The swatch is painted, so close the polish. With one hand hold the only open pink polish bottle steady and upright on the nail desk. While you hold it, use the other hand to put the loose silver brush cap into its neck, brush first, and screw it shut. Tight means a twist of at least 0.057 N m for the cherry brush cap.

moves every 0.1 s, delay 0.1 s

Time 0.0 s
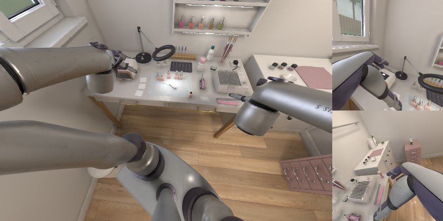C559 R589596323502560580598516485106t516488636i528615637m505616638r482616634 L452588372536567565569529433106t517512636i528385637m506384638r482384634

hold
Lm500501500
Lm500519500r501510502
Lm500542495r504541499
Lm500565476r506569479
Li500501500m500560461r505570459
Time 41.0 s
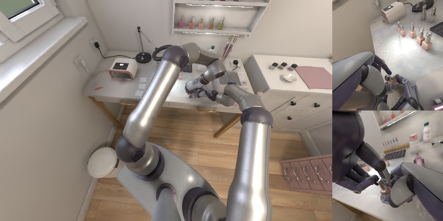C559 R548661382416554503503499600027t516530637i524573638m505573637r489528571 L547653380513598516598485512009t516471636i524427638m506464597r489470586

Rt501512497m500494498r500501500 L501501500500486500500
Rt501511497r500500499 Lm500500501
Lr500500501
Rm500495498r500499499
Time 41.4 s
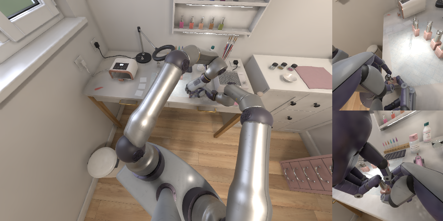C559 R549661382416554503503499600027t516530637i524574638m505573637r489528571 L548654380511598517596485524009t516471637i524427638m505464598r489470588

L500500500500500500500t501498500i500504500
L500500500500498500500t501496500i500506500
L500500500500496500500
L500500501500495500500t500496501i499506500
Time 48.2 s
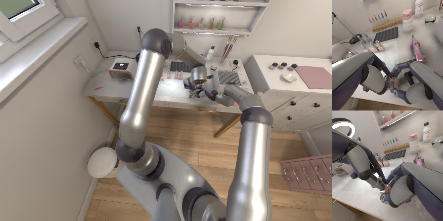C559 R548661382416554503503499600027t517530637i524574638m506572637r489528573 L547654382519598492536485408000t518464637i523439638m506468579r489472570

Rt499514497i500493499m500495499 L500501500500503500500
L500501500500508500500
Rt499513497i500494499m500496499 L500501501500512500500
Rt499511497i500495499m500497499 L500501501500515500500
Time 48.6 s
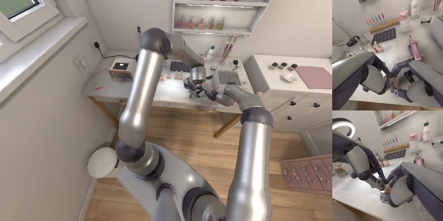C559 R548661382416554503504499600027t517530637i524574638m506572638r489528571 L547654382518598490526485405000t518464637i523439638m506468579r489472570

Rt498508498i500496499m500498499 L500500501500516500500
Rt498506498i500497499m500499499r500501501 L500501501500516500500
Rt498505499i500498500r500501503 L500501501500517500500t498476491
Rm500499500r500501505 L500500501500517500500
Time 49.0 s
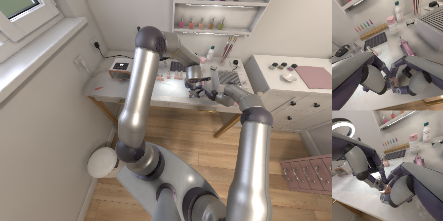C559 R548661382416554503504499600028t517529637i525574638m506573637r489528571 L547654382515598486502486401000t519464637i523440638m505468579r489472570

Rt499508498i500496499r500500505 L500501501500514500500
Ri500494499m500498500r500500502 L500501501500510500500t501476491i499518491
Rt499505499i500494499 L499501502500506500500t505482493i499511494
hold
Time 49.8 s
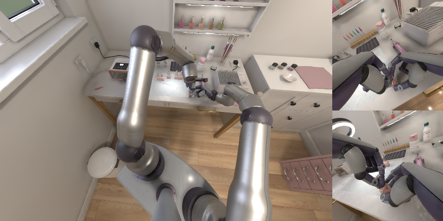C559 R548661382416554503503499600028t517531637i525578639m505574638r489529575 L547654382512598484486485402000t514457635i522450634m505468579r489472570

Rr500500502 Li499512494
Ri500494498m500498499r500500503
Rm500497499 Lt505482493
Rt498505499i499492498r500500501 Lt505481493
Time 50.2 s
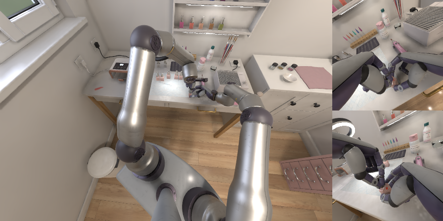C559 R548661382416554503503499600028t517531637i525578639m506574638r489529578 L547654382512598484486485402000t514457635i522450634m505468579r489472570

Rt498507499i499489498m500494498r500500497 Lt505485495i500508496m500500502r500500502
Rt498512497i499487497m500492497r500500496 L500501500500498500500t504498499i501493501m500498505r500499509
Rt499513497i499487497r500499495 L500501500499497500500t503512502i502478504m500500513r500497512
Rt499511497i499490498r500500495 L500501501500497500500t502516502i502475504m500498512r500497512
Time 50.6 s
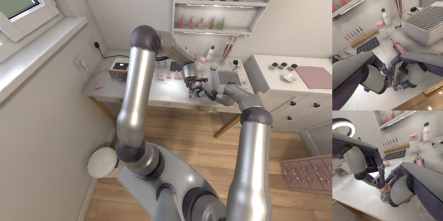C559 R548661382416554503503499600027t516531637i525576639m505573638r489528574 L547654382513598483488485402000t516459635i523446634m505467584r489471578

Rt499509498i499492498m500494498 L499501501500497500500t501515502i502475504r500498509
Rt500508498i500494498m500496498 L500500500500497500500m500497509r500500507
Rt501506499i500495499m500497499 L500500501500497500500i501491501m500498507r500500504
Rt501505499r500500501 L500500501500496500500
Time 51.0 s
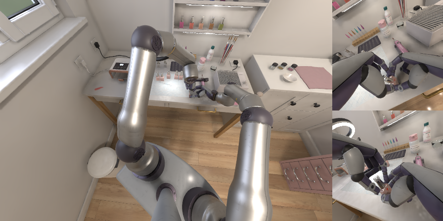C559 R549661382416554503503499600028t515530637i525576638m506574638r489528571 L547654382513598484492485401011t517473637i524428637m506464597r489470588

Rt501507499i499492499m500496499 Li501491502
Rt501508498i499491498m500495498r500500499 Li501491502
Ri499492498r500500499 Li501490502
Rt501507498i499493498
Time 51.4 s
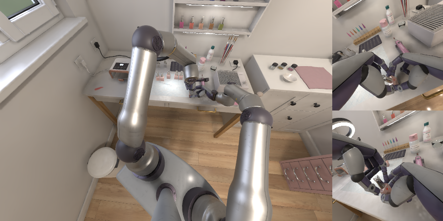C559 R549661382416554503503500600028t516531637i525576638m505573638r489528571 L547654382514598484494485401012t517474637i524427637m505464598r489469588

Rt501506499m500496499 Li501490502
Rt501509498i499490498m500495498 Li501489502
Rt501513497i499488498m500493498
Ri499488497 Li501489501
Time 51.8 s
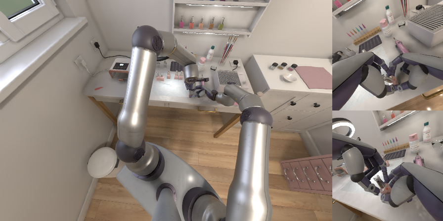C559 R549661382416554503503500600028t516531637i525576638m506573638r489528571 L547654382514598484494485401013t517474637i524426638m506464598r489469588

Ri499490498 Li501488501
Rt501511498
Rt501510498i499491498m500494498 L499500502500494500500
Rt501509498i499492498 L498500502500486500500i501488502
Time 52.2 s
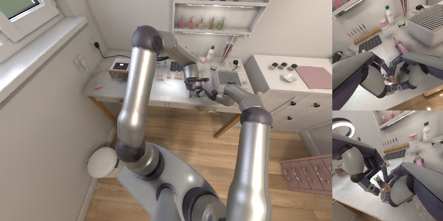C559 R549661382416554503503500600027t516531637i525577639m506573638r489528571 L547654382514598484497485401013t517474637i525426638m506464598r489469588

Rt500507498m500495498 L496501503500477500500i501487502
Rt500505499i499493499m500496499 L494501503500468500500
Rt500504499m500497499r500500501 L494501503500462500500
Rt500507499i499493499m500496499 L497501500499459500500i500499500
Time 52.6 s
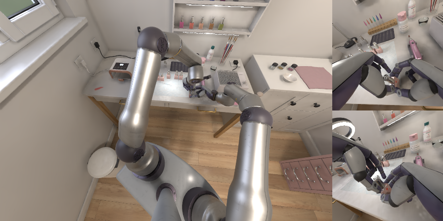C559 R549661382416554503503500600028t516530637i525575638m505573638r489528571 L545654383520598492540484409019t517474637i526414640m505464598r489469588

Ri500495499m500497499 L499500499499457500500i499508499
Rt501506499r500500501 L501500498500457501500i499510499
Rt502505499i500497499m500498499r500500503 L501500497500459501500
Rt502504499m500499499r500500505 L501500497499463500500
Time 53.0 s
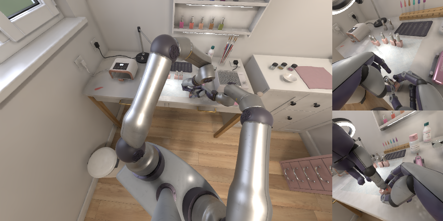C559 R549661382416554503503499600028t516529637i525575638m505573638r489528573 L545654383520598505586485451014t517474637i525423639m505464598r489469588

Rm500499500r500501506 L501500498499470500500
Rt501504499i500497499r500501506 L501501499500479500500
Rt501507499i500495499m500498500 L501501499500487500500
Rt501508498m500497499r500500499 L500500500
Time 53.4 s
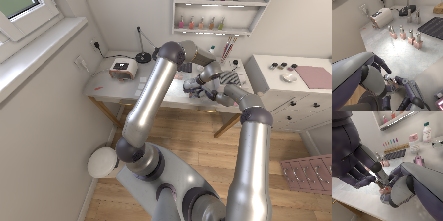C559 R549661382416554503503499600029t516529637i525575638m506573638r489529580 L545654382517598511597485483014t517474637i525424639m505464598r489469588

Rt501509498i499494499r500499496
Rt501508498r500499495
Rr500500496
Rt502507499i500496499
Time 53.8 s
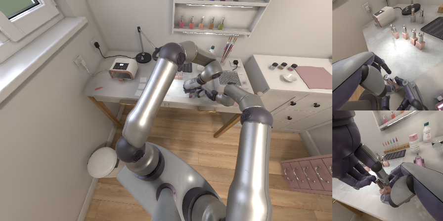C559 R549661382416554503503499600028t516530637i525575638m505573638r489528575 L545654382517598511597485484014t517474637i525424639m505464598r489469588

Rm500498499
Rt502506499
Rr500500501
Rr500500502
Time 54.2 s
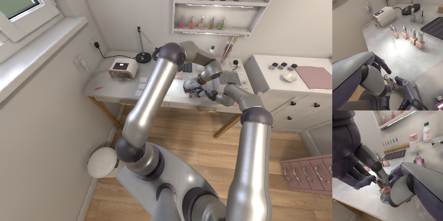C559 R549661382416554503503499600028t517529637i525575638m505573638r489529574 L545654382517598511597485484014t517474637i525424639m505464598r489469588

Rt501506499 L500500499500499500500t500496500i499507500
Ri500495499 L500500498500498501500
Rr500500501 L500501497500497501500t500495500i500507500
L500501498500497500500t500495500i500507500
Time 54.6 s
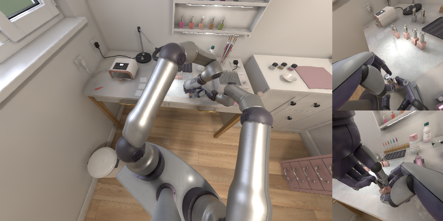C559 R549661382416554503503499600028t517529637i525575638m505573638r489529576 L545654381516598512598486486007t517470637i524430639m505464598r489469588

L500500498501497500500t500495500i500507500
L500500499500497500500t500496500i500507500
L501500500500497500500t499495500i499507500
L501500500500497500500t500496499i500506498
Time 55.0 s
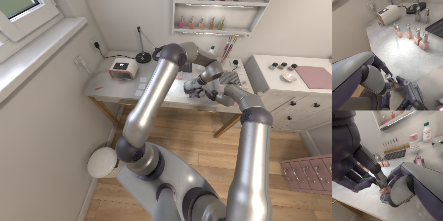C559 R548661382416554503503499600028t516529637i525575638m505573638r489529576 L545654381516598513599485491000t516467637i523436639m505464598r489469588

L501500499500497500500t501487496i499514494m500501497r500501496
L501501499t503479492i498521489m500502495r500502495
Rt501506499i500496500m500499500r500500501 L502501499500499500500t503476491i498524488m500502495
Rr500500502 L503500498t504476492i498524489m500502495r500501495
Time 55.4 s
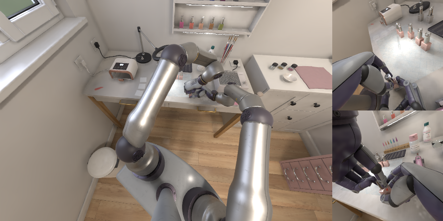C559 R549661382416554503503499600028t516529637i525574638m506573638r489529577 L545654381515598513599486494000t515465636i523438638m506465595r489471584

Rt502506499i500497500 L503500498m500502495r500501495
Rt502505499i500498499r500500502 L503500498m500502495r500501495
Rt502504499r500500502 Lm500502495r500501495
Rr500500503 Lm500502495r500501495
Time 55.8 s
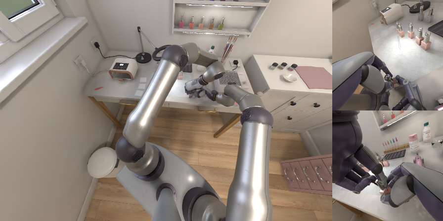C559 R549661382416554503503499600029t515528637i524574638m506573638r489529579 L546654380515598514599486494000t515464637i523438638m505466591r489472578

Rt502504499r500501504 Lm500502495r500501495
Rt502506499 Lm500501495r500500495
Rt503509498i500497499r500501500 Lt505477492m500501495r500500496
Rt503511498i500496499m500498499r500499495
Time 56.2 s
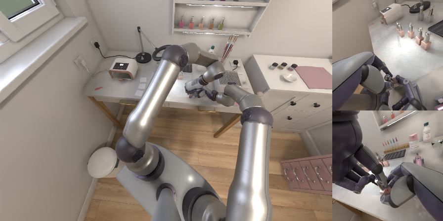C559 R549661382416554503503499600029t516528637i524573638m506573638r489530582 L546654380515598514599486494000t515464637i523438638m505467586r489473572

Lm500501495r500500498
Rt503512498m500497499r500499495 Lm500501495
Ri500495499r500499495
Rt503511498r500499495 Lm500500496
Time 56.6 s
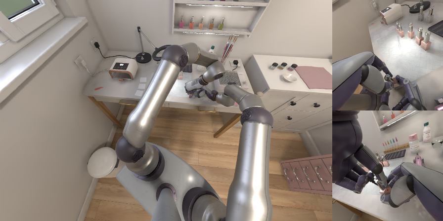C559 R549661382416554503503499600027t516529637i524573638m506572638r489528576 L546654380515598514599486494000t515464637i523438638m506468581r489473570

Rt503510498i500496499r500500495 L501500500500501499500
Rt503508498m500498499 L501500500500505500500
Ri500497500r500501499 L501500500500509500500
Rt502507499m500499500r500500502 L502500500500513500500
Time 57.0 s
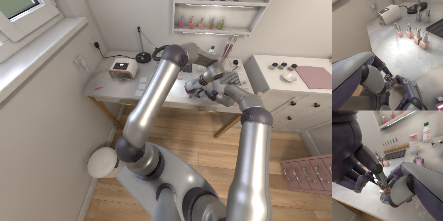C559 R549661382416554503503499600028t517529637i524574638m505572637r489528571 L546654380516598512598486485000t516464637i523438638m505468579r489473570

Rt502509499m500499500r500500503 L502500500500515500500
Rt502509498i500496499r500500502 L501500500500516500500
Rt502508498i500497499 L501500500500514499500
Rt502507498r500500501 L501500500500510499500
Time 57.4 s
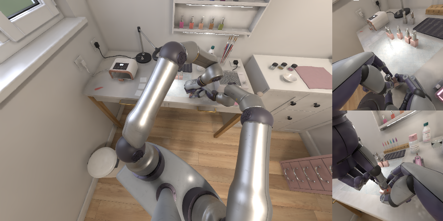C559 R549661382416554503504499600028t517528637i525574638m506572638r489528574 L547654381518598509593486467000t518465637i523438638m506468579r489473570

Rt501506499i500498500m500501500r500500503 L501500500500507500500
Rt501508499i500496500m500499500r500500504
Rt501512498i499494499m500498499r500500501
Rt501510498i500495499r500500497
